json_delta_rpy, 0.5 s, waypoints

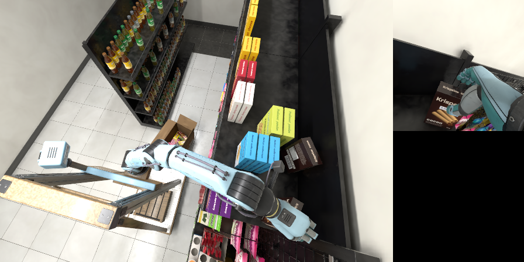R 79 -799 1774, 8 -43 -90, -44 -82 36, 73, tips 15 3 124, 21 91 126, 4 91 126, -12 92 121, -27 90 109. Camera 46 -499 2352, 38 10 -92, 24 -97 -1

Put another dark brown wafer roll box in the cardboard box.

{"arm": {"position": {"x": 3.7, "y": -1.7, "z": -19.2}, "rotation": {"roll": 3.0, "pitch": -1.5, "yaw": 1.0}, "thumb": {"thumb_x": 0.1, "thumb_y": 0.2, "thumb_z": 0.0}, "index": {"index_x": 0.0, "index_y": 0.2, "index_z": 0.0}, "middle": {"middle_x": 0.0, "middle_y": 0.2, "middle_z": 0.0}, "ring": {"ring_x": 0.0, "ring_y": 0.2, "ring_z": 0.0}, "little": {"little_x": -0.7, "little_y": 3.1, "little_z": -1.3}}}
